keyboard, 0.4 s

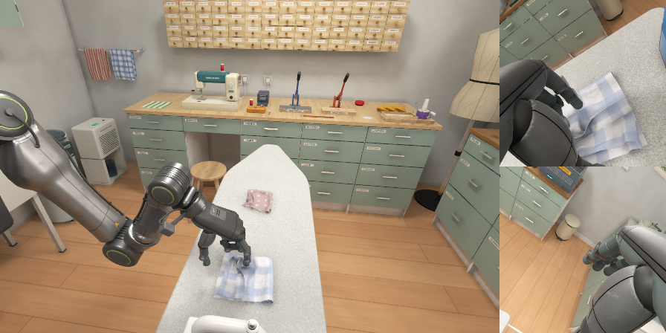R 52 -98 208, 0 100 0, 99 0 -14, 114, tips 18 -13 147, 25 124 148, 5 125 149, -15 125 145, -33 123 122. L -54 519 450, 0 100 0, -100 0 0, 54, tips 18 -7 148, 18 -106 149, 8 -52 89, -12 -48 79, -26 -47 71. Camera 1469, 0 48 88, 100 -1 0

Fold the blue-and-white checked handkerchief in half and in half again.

L> d9 f1 w2 q3 x23 thumb 0 -12 0 index 0 15 0
